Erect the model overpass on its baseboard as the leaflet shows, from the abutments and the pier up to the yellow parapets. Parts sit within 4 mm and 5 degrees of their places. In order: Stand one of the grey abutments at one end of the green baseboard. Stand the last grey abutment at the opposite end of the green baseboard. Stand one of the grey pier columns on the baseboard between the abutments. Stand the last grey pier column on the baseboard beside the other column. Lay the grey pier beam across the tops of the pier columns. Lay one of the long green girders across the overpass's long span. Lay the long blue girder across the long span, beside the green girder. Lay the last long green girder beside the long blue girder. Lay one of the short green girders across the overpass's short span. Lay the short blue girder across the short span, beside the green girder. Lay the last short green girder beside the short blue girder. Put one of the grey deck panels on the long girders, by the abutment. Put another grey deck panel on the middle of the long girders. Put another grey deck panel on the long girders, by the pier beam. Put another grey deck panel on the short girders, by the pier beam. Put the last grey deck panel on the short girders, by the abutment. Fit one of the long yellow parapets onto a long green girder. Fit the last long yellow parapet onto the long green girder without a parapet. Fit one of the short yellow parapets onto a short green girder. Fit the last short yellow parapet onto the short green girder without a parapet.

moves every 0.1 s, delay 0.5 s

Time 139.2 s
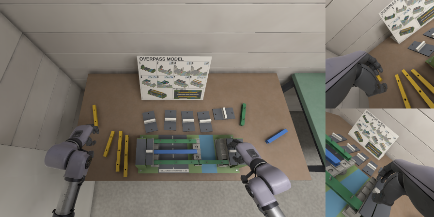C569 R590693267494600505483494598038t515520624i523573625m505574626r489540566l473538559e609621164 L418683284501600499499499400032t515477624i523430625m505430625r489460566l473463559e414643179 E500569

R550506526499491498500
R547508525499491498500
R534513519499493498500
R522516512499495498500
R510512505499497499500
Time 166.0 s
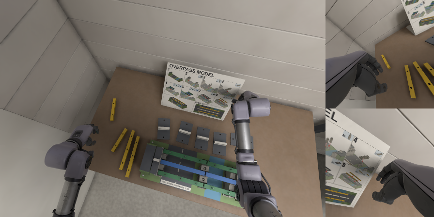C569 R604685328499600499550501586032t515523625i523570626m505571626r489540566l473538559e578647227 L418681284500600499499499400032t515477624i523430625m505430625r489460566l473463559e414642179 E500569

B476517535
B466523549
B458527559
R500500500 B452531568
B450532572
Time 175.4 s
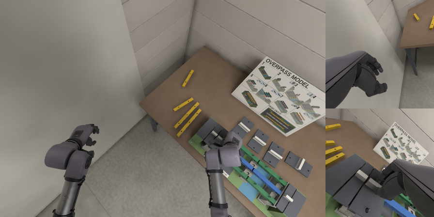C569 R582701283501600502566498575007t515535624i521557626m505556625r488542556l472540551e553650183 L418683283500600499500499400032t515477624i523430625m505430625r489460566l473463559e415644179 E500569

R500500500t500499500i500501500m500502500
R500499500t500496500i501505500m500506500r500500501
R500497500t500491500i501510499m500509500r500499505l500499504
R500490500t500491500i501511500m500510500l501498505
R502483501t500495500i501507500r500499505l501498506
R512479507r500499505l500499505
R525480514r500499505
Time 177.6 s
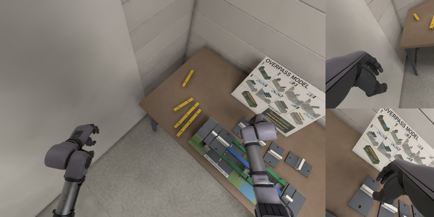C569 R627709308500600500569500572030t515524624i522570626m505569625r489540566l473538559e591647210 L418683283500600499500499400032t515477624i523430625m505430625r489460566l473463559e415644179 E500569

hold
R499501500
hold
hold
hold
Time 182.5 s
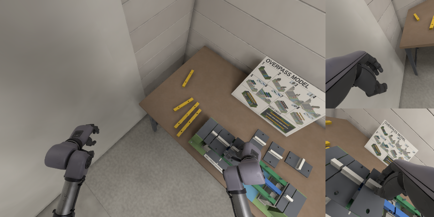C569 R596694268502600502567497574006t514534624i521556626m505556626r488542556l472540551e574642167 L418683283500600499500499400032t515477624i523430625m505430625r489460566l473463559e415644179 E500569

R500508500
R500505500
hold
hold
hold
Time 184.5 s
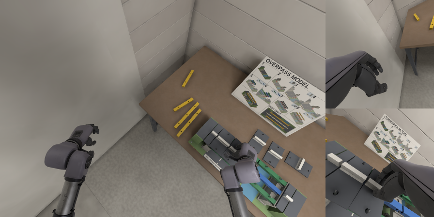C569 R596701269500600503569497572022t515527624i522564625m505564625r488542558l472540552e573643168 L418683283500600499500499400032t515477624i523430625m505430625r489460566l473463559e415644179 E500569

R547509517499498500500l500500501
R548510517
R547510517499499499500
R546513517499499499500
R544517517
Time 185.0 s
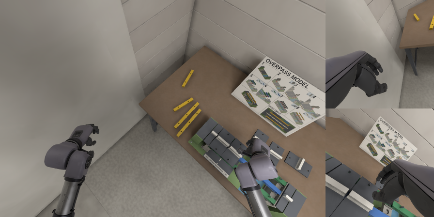C569 R609693273500600503568498573030t515524624i522569625m505570625r489540565l473537559e591638171 L418683283501600499500499400032t515477624i523430625m505430625r489460566l473463559e415643179 E500569

R542522515500499500500
R533531512
R524538508500498499500
R511536504
R503530501
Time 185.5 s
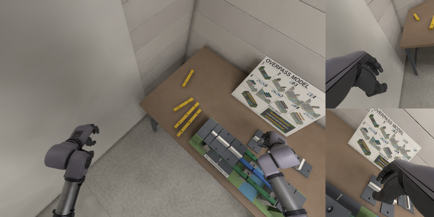C569 R634700283500600501566499575030t515524624i522569625m505570625r489540566l473538559e611630183 L418683283500600499500499400032t515477624i523430625m505430625r489460566l473463559e415644179 E500569

R499517500
hold
hold
R500500500499500500500
hold
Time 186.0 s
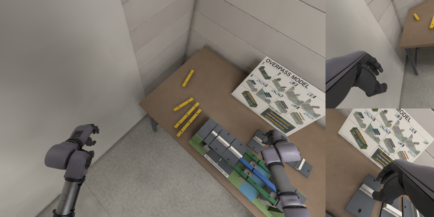C569 R648716288500600501564500577030t515524624i522569625m505570625r489540566l473538559e607637197 L418683283500600499500499400032t515477624i523430625m505430625r489460566l473463559e415644179 E500569

hold
hold
R499507500t500501500i500498500m500498500
R499514500t500504500i499495500m500495500
R499516500m500495500
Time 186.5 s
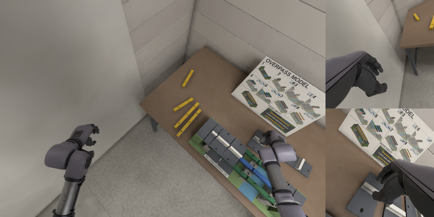C569 R648719287500600500564500577030t515524624i522569625m505570625r489540566l473538559e604639199 L418683283500600499500499400032t515477624i523430625m505430625r489460566l473463559e415644179 E500569

R499515500t500504500i499494500m500495500
R500513500t500504500i499494500m500495500
R499510500t500504500i499494500m500495500
Rt500504500i499494500m500495500
R500502499t499504500i499494500m500495500
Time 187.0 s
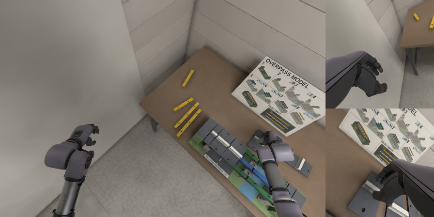C569 R648723288500600500564500577025t515526624i522567626m505567625r489540566l473538559e603640200 L418683283500600499500499400032t515477624i523430625m505430625r489460566l473463559e415644179 E500569

Rt499504500i500500499m500495500
Rt500499500i500501499m500495500
Rt500499500
Rt501508498i499493499m500496498r500500499l500500499
R500499500t502518495i499489498m500494496r500500497l500500497
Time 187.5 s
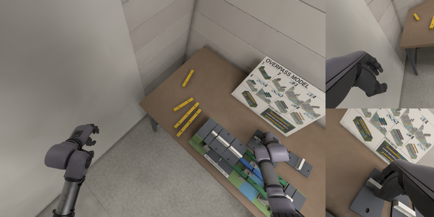C569 R647728287500600500564500577012t516532624i521558626m505560625r489540566l473538559e600642204 L418683283500600499500499400032t515477624i523430625m505430625r489460566l473463559e415644179 E500569

R500496500t502524491i499487496m500491494
R501487501r500500497
R501475500i499487495m500490495r500500497l500500498
R500461500t503521492l500500498
R499450498501501500500r500500497l500500498
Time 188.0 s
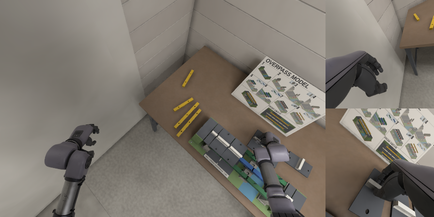C569 R647728287500600500564500577010t515532625i521558625m505556626r489540566l473538559e599642204 L418683283500600499500499400032t515477624i523430625m505430625r489460566l473463559e415644179 E500569

R494446494r500501497l500500498
R487450489500501500500
R477457482r500501497l500501498
R469464474500500500500
R463477467500501500500
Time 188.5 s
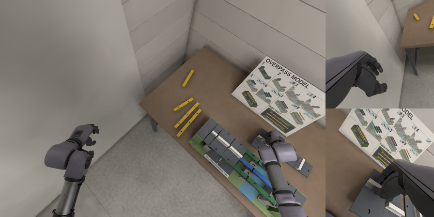C569 R647715287500600500565500576006t515534624i521556626m505556625r489540561l473538555e605638198 L418683283500600499500499400032t515477624i523430625m505430625r489460566l473463559e415643179 E500569

R460487465r500501499l500501499
R458494464500501500500
R459498464
R460501465r500501500l500501499
R463504468501501500500
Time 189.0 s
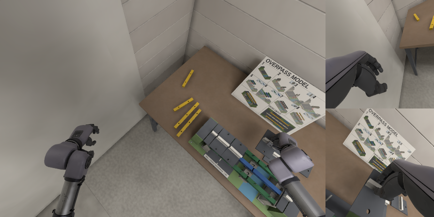C569 R637692278502600501566498575006t515534624i521556626m505556625r488541557l473538553e622619182 L418683283501600499500499400032t515477624i523430625m505430625r489460566l473463559e415643179 E500569

R475509478
R487512489
R497507497
R499503499
hold
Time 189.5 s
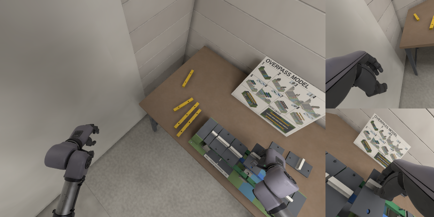C569 R615690259503600502567497574006t515534624i521556626m505556625r488543556l472540551e614616165 L418683283500600499500499400032t515477624i523430625m505430625r489460566l473463559e415644179 E500569

hold
hold
hold
hold
R501503500502501502500
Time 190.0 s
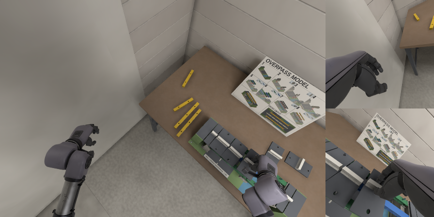C569 R610693254503600502567496574006t515534624i521556626m505556625r488543556l472540551e601622157 L418683283500600499500499400032t515477624i523430625m505430625r489460566l473463559e415644179 E500569

R502506501503502504500
R502508501503502503500
R501507501i499486494m500491496
R499507500
R500507500
R500507500
R500507501
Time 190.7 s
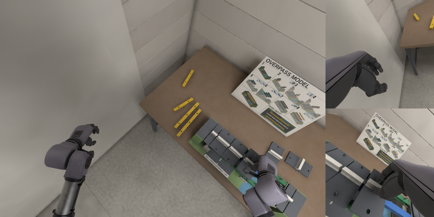C569 R610695255500600505569497573006t515534624i521556626m505556625r488543556l472540551e602622157 L418683283500600499500499400032t515477624i523430625m505430625r489460566l473463559e415644179 E500569

R500508500
R500507500
hold
hold
R500500500
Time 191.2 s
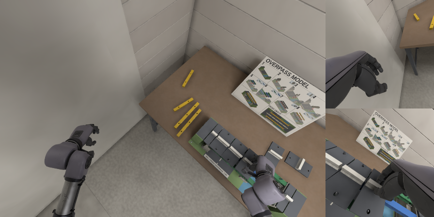C569 R610699255499600506569496572006t515534624i521555626m505556625r488543556l472540551e599624157 L418683283500600499500499400032t515477624i523430625m505430625r489460566l473463559e415644179 E500569

hold
hold
R500501500t501511497i499493497m500495498
Rt500501500i500499500m500499500
R500502500t500499500i500501500m500501500
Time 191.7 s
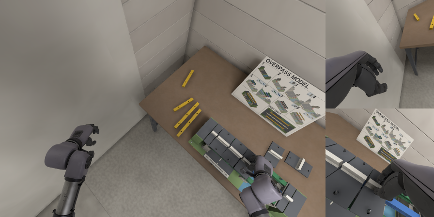C569 R610702255499600506569496572006t515534624i521555626m505556625r488543556l472540551e596626157 L418683283500600499500499400032t515477624i523430625m505430625r489460566l473463559e415644179 E500569

Ri500501500
Rt500500499i500501500m500501500
R500500500t500499500i500501500m500502500
R500499500t500496500i501505500m500506500
R500497500t501492500i501511500m500510500r500498504l500499504
R500490500500501500500t501491500i501512500m500511500r500497506
R501483500500503500500t500495500i501508500r500497507l500499504
R505480501500508500500t500499500r500499506l500499504
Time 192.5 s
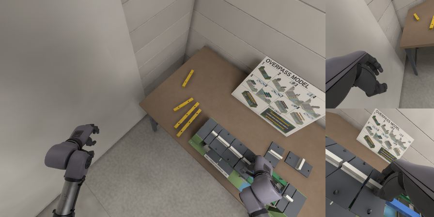C569 R610702255499600506569496572011t514532624i521557626m505557626r488543556l472540551e596626157 L418683283500600499500499400032t515477624i523430625m505430625r489460566l473463559e415644179 E500569

R509479502499514500500m500501500r500500504l500499504
R516482505499518500500l500499504
R521489506499519500500r500500501
R524495507499519500500r500500501
R525498507499519500500
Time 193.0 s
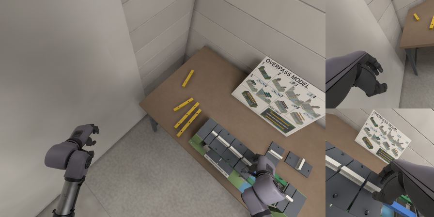C569 R611697255499600506572496570031t515523624i522569626m505569626r489540562l473539555e599624157 L418683283500600499500499400032t515477624i523430625m505430625r489460566l473463559e415644179 E500569

R526498507499519500500
R526499506499518500500
R525499507499518500500
R525499507499518500500
R525499507499518500500
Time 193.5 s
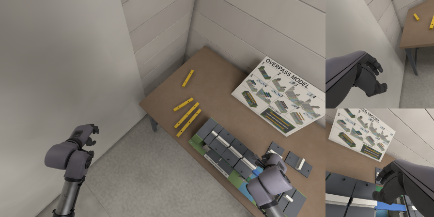C569 R621691258500600505591498542031t515524624i522570626m505570626r489540566l473538560e607623164 L418683283500600499500499400032t515477624i523430625m505430625r489460566l473463559e415644179 E500569

R526499507499518500500
R525499507499518500500
R526499507499519500500
R526500507499519500500
R526500507499518500500
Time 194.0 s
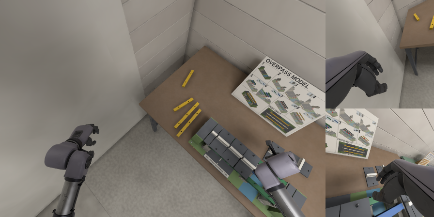C569 R634690261501600503600499509031t515524624i522570626m505570626r489540566l473538560e614624175 L418683283500600499500499400032t515477624i523430625m505430625r489460566l473463559e415644179 E500569

R526501507499518500500
R526501507499518500500
R525503507500518501500
R522506506500518501500
R516509504499515500500
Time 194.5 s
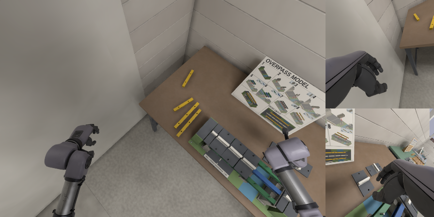C569 R648690265501600502597500475031t515524624i522570626m505570626r489540566l473538560e617626188 L418683283500600499500499400032t515477624i523430625m505430625r489460566l473463559e415644179 E500569

R507510502499511500500
R503507500
R501503500500502499500
hold
hold
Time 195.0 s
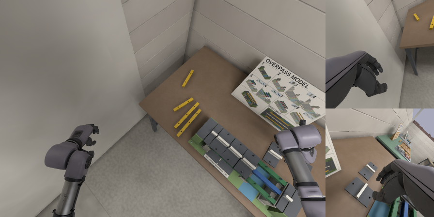C569 R660691268499600501585501447031t515524624i522570626m505570626r489540566l473538560e617629203 L418683283500600499500499400032t515477624i523430625m505430625r489460566l473463559e415644179 E500569

B500499500
B497492500
B492480500
B485466501
B481455502
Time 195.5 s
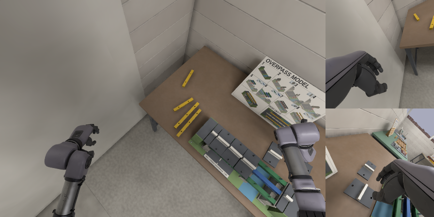C569 R662694269500600500579500438031t515524624i522570626m505570626r489540566l473538560e614632208 L418683283500600499500499400032t515477624i523430625m505430625r489460566l473463559e415644179 E500569

B478449502
B477447502
B478451501
B482459501
B488471501
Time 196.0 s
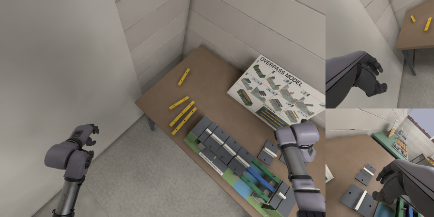C568 R667691269500600500579500438031t515524624i522570626m505570626r489540566l473538560e616628209 L422679284500600499500499400032t515477624i523430625m505430625r489460566l473463559e417640180 E500569

B494486501
hold
hold
hold
hold
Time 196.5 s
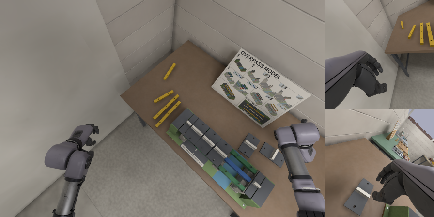C569 R666689268500600500579500438031t515524624i522570626m505570626r489540566l473538560e615627208 L421678283500600499500499400032t515477624i523430625m505430625r489460566l473463559e416639179 E500569

hold
hold
R500513500
R500527500
R499542499
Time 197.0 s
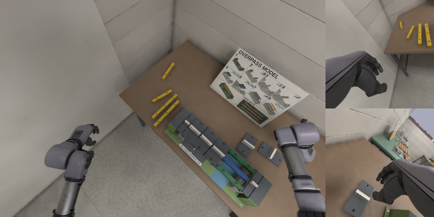C568 R658693271500600500579500438031t515524624i522570626m505570626r489540566l473538560e609630210 L413681286500600499500499400032t515477624i523430625m505430625r489460566l473463559e411642181 E500569

R500549499
R500546499
R499535500
R500519500
hold
hold
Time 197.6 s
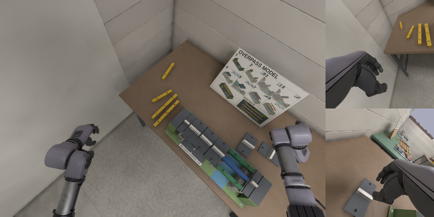C568 R658703271499600500579501438031t515524624i522570626m505570626r489540566l473538560e604634214 L413681286500600499500499400032t515477624i523430625m505430625r489460566l473463559e411642181 E500569

hold
hold
hold
hold
R499501500
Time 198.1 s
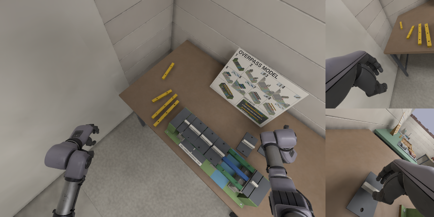C568 R658718271500600500579501438031t515524624i522570626m505570626r489540566l473538560e596638222 L413681286500600499500499400032t515477624i523430625m505430625r489460566l473463559e411642181 E500569

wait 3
R500506500t500503500i500495500m500496500
R500513500t500505500i499494500m500494500
R500515500i499494500
R500514500499499499500t500504500i499493499m500494499
R500511500t500504500i499493499m500494499
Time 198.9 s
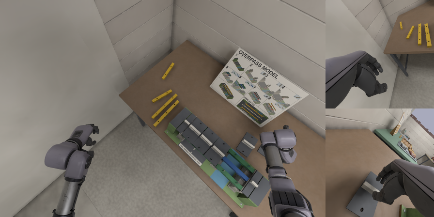C568 R658718271500600500579500438031t515524624i522570626m505570626r489540566l473538560e596639222 L413681286500600499500499400032t515477624i523430625m505430625r489460566l473463559e410642181 E500569

R499510500500500500500m500495500
R500506500t500504500i500496500m500496500
Rt500504500i500502500m500496500
Rt500504500m500495500
Rt500499500i500502500m500495500
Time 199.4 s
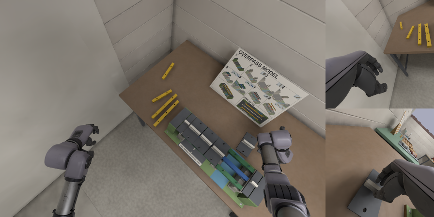C568 R658724271500600499579499439018t515529624i522561625m505563625r489540566l473538560e593639227 L413681286500600499500499400032t515477624i523430625m505430625r489460566l473463559e411642181 E500569

Rt500505499i500497500m500498499
Rt501514495i499492498m500495496r500500497l500500498
R500499500t502522492i499489496m500493495
R500496500t503521492i499490496m500491495r500500497l500500497
R501487500500498500500m500490495r500500497
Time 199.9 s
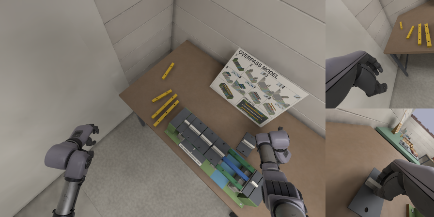C568 R658726271500600500579500439010t515533625i522560625m505557626r489540566l473538560e592639230 L413681286500600499500499400032t515477624i523430625m505430625r489460566l473463559e410642181 E500569

R501478500500495500500r500500497l500500498
R501467500500489500500l500500498
R500459500500484500500r500500497l500500498
R496455499500481500500
R491456499500481500500t502519493r500501497l500501498
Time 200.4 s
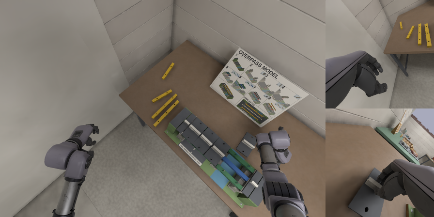C568 R657725271500600500579500439007t515535624i521557625m505557625r489540563l473538557e592639229 L413681286500600499500499400032t515477624i523430625m505430625r489460566l473463559e410642181 E500569

R483459497499481500500
R476463496499480500500
R467472494500481501500r500501499l500501498
R461479494500481501500
R457487493500481500500
